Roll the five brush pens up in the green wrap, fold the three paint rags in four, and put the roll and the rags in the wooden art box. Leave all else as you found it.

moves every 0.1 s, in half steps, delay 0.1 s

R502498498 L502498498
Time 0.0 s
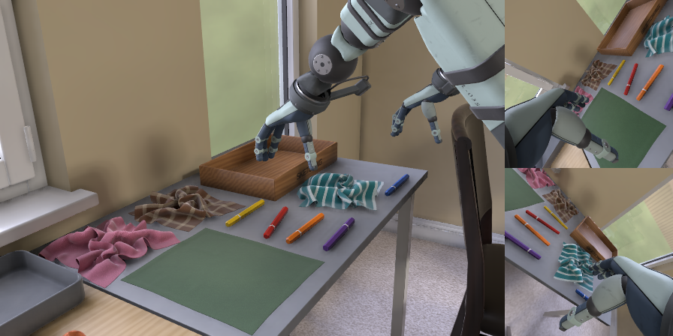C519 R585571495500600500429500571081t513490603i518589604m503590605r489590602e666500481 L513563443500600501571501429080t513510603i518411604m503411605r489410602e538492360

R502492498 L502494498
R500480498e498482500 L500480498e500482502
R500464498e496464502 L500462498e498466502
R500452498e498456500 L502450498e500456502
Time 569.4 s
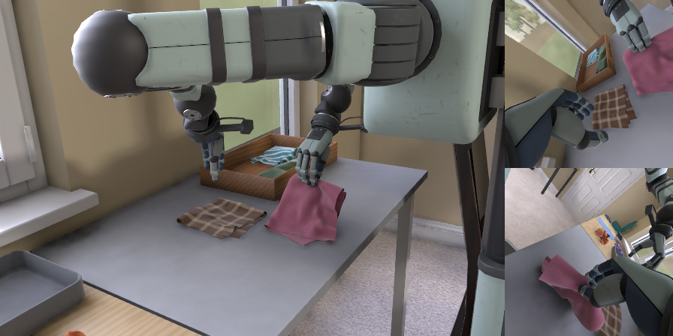C519 R530593493491599488443485419000t514537602i517550605m503549604r489545602e559487542 L478577470500600510497510401040t512487604i518434605m503435606r490434602e464511375

R492460486498504500500
R492460488500504500500
R492460490500504500500
R494462492498504500500
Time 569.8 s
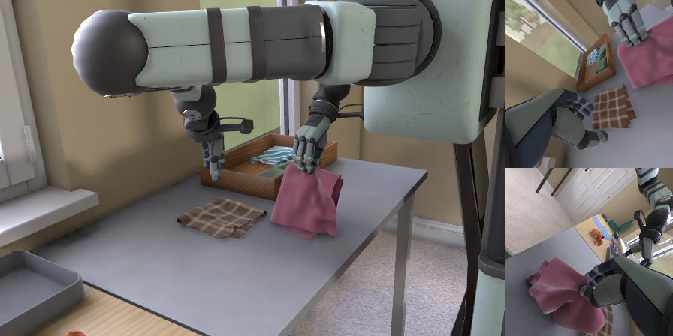C519 R528584490490599488440485421000t514537602i517550605m503549604r489545602e561477538 L478577470501600510497510401040t512487604i518434605m503435606r490434602e464511375

R496462498498506502500
R498462504498512502500
R498462510498516502500
R496464514500520502500
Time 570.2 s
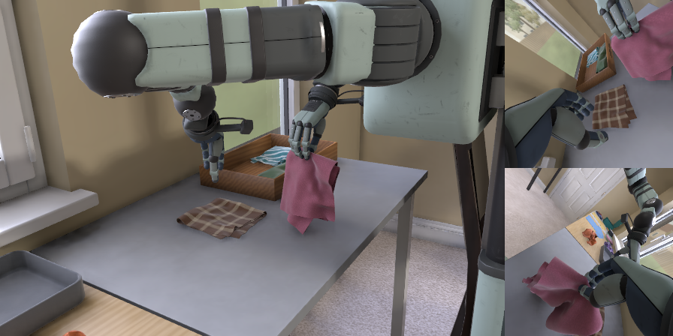C519 R527576491489599488435483426000t514537602i517550605m503549604r489545602e565472537 L478577470501600510497510401040t512487604i518434605m503435606r490434602e464511375

R496464516500524500500
R496464516498524500500
R496468516498522502500
R496476514500518502500
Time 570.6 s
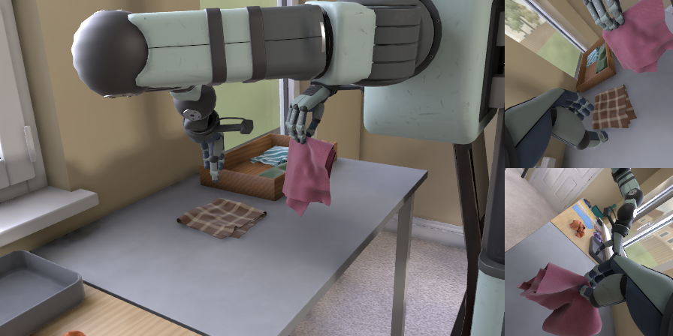C519 R525569494486598489424483438000t514537602i518550605m503549604r489545602e572465535 L478577470501600510497510401040t512487604i518434605m503435606r490434602e464511375

R498484510500512500500e502484486
R500492504500506500500e494490488
hold
hold
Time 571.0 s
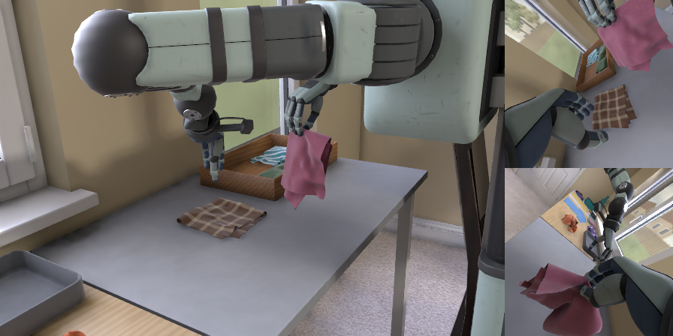C519 R525566496485598490419482444000t514537602i518550605m503549604r489545602e574461533 L478577470501600510497510401040t512487604i518434605m503435606r490434602e464511375

R502498500
hold
hold
hold
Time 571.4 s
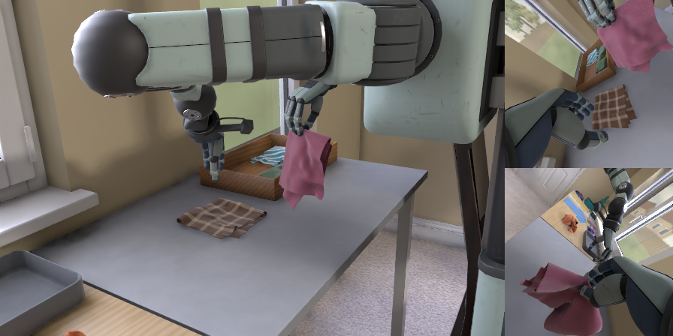C519 R525566496485598490419482444000t514537602i518550605m503549604r489545602e574461532 L478577470500600510497510401040t512487604i518434605m503435606r490434602e464511375

hold
hold
hold
hold
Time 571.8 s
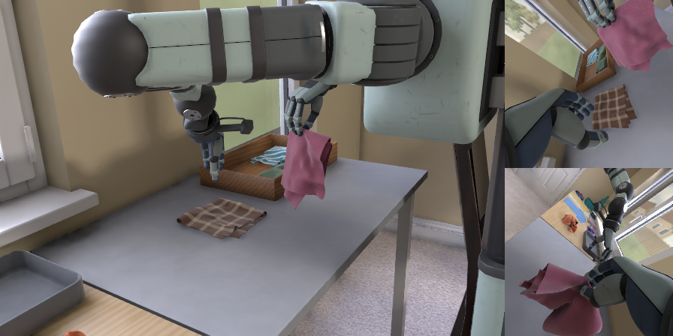C519 R525566496485598490419482444000t514537602i518550605m503549604r489545602e574461532 L478577470500600510497510401040t512487604i518434605m503435606r490434602e464511375

hold
hold
hold
hold
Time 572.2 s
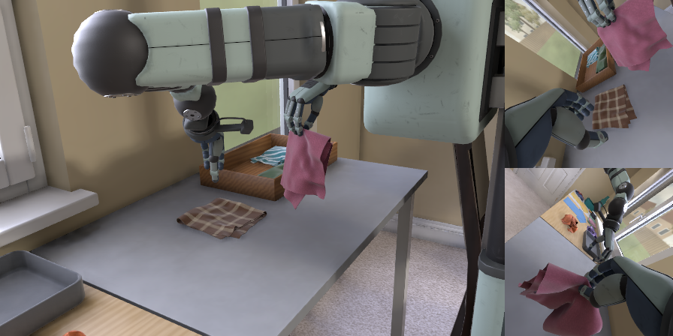C519 R525566496485598490419482444000t514537602i518550605m503549604r489545602e574461532 L478577470500600510497510401040t512487604i518434605m503435606r490434602e464511375

hold
hold
hold
hold
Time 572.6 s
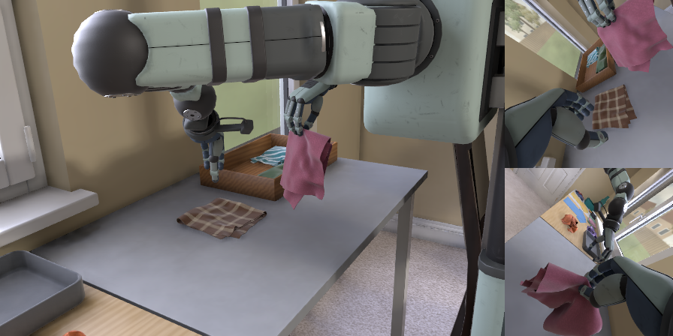C519 R525566496485598490419482444000t514537602i518550605m503549604r489545602e574461532 L478577470500600510497510401040t512487604i518434605m503435606r490434602e464511375

hold
hold
hold
R500496510500506500500
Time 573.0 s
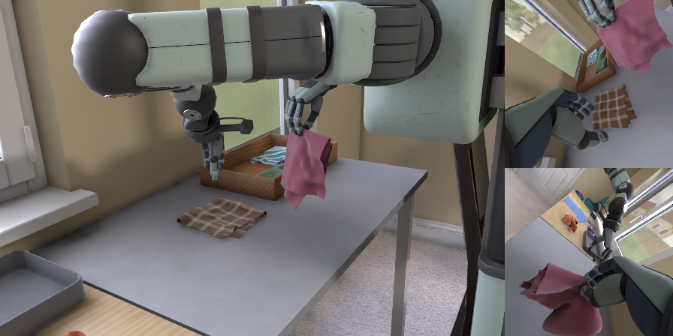C519 R525566496485598490419482444000t514537602i518550605m503549604r489545602e574461532 L478577470500600510497510401040t512487604i518434605m503435606r490434602e464511375

R497492522500514502500
R493490534500518502500
R491490542498520502500
R489488548498524502500
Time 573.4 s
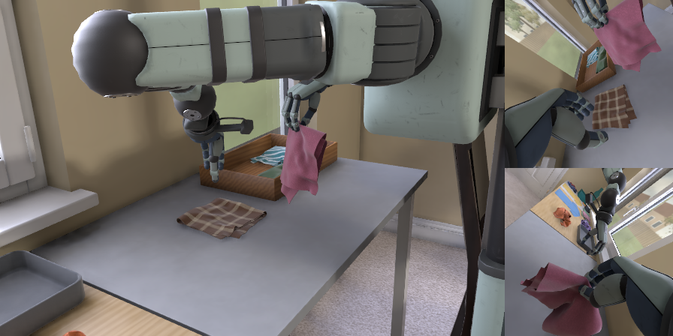C519 R523565502484598492414481453000t514537602i518550605m503549604r489545602e577461533 L478577470500600510497510401040t512487604i518434605m503435606r490434602e464511375

R488486554500528502500
R484486559500530504500
R482486561500530504500
R482488565500530504500t502515493
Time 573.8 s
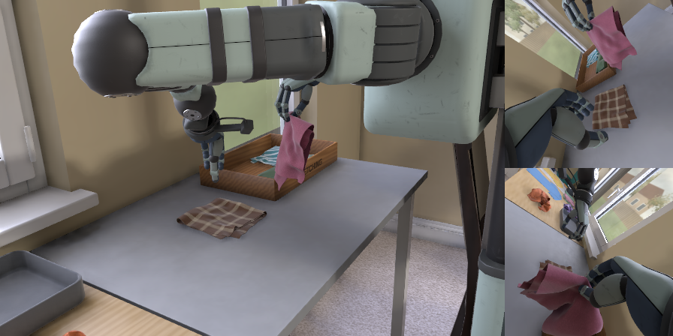C519 R519562514480598494406479472000t513537602i518550605m503549604r489545602e581459533 L478577470500600510497510401040t512487604i518434605m503435606r490434602e464511375

R480490565500530504500
R480492561500528504500
R480492557500528504500i499487495m501494498
R480494555500526506500
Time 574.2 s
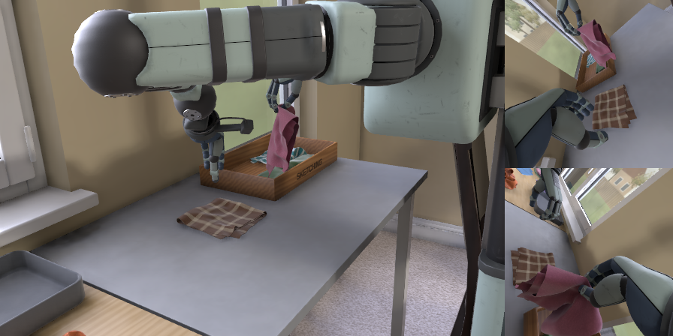C519 R514560528477597499403477494000t513538602i518550605m503550605r489545602e582459533 L478577470500600510497510401040t512487604i518434605m503435606r490434602e464511375

R478498553500524506500
R478500555500524506500t502516493
R478498555502526506500i500487495
R478498555502526506500
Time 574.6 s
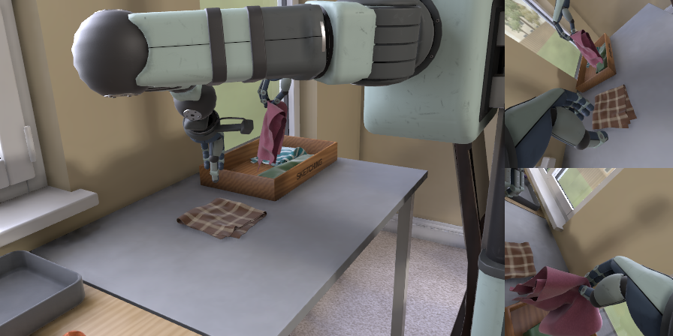C519 R507560542473596505405472515000t513538602i517550605m504550605r489545602e579461534 L478577470500600510497510401040t512487604i518434605m503435606r490434602e464511375

R476498555502524506500i500486495m500493497r500499500
R474498555502524506500
R474498555502524506500
R472498553504522508500t503517492
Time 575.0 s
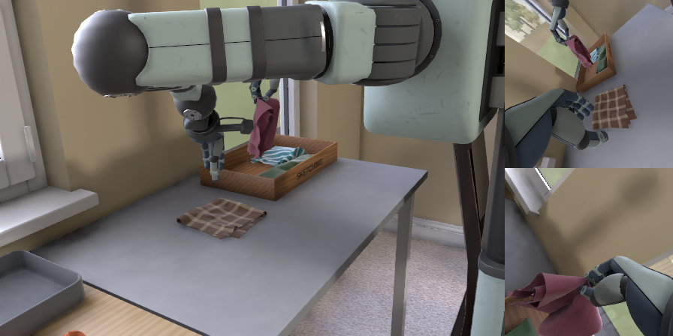C519 R502560553470595510410469530000t513538602i517550605m503550605r489544602e575463534 L478577470500600510497510401040t512487604i518434605m503435606r490434602e464511375

R470498553504520508500
R467498549504518506500
R465498547504516506500r500499500
R463498545504514506500
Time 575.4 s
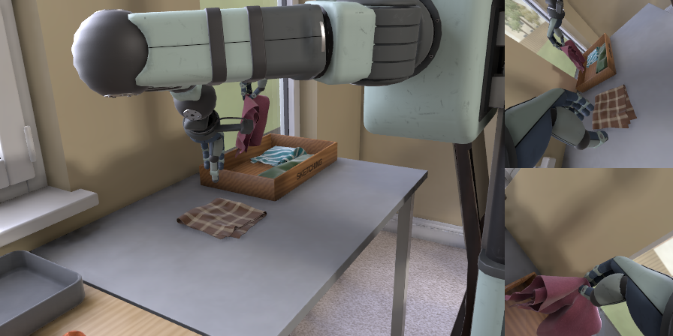C519 R494560565468593517417464542000t512538602i517550605m503550605r489544602e569466535 L478577470500600510497510401040t512487604i518434605m503435606r490434602e464511375

R461500545504512506500
R455502547504510508500
R451504550504508508500
R449506548504506506500
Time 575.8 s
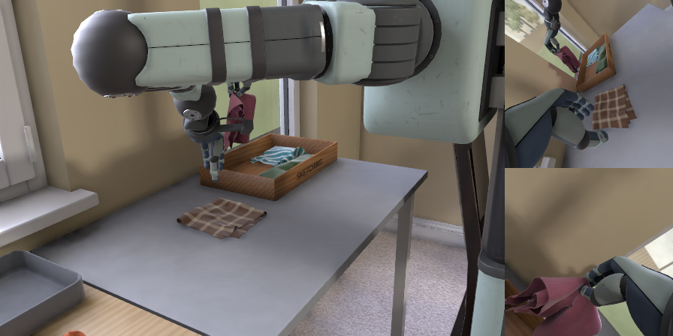C519 R484560576465591522423459548000t512538602i517550605m503550606r489543602e563472536 L478577470500600510497510401040t512487604i518434605m503435606r490434602e464511375

R451508544504506506500
R457510535504506506500i499485495
R469514527i499485494
R480522515502500502500m500492497
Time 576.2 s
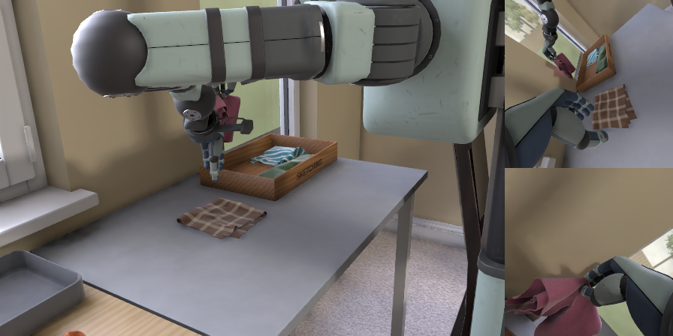C519 R472564586463589526426455550000t512537602i516549606m503550606r489543602e554483537 L478577470501600510497510401040t512487604i518434605m503435606r490434602e464511375

R490530508
R496532504
R498528502i501485494m501492496
R500516500t504518491
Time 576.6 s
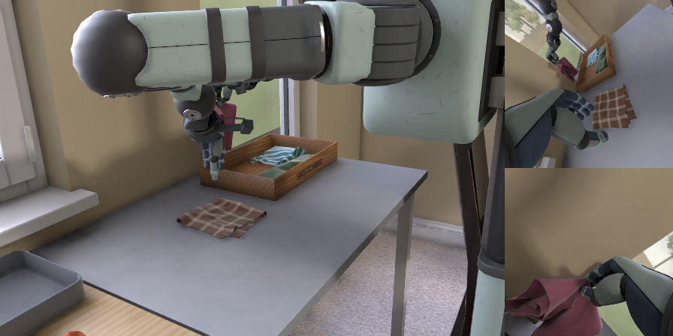C519 R471570587462589526427454550000t512537602i516549606m503550606r489543602e552488538 L478577470500600510497510401040t512487604i518434605m503435606r490434602e464511375

hold
R502498498
hold
hold
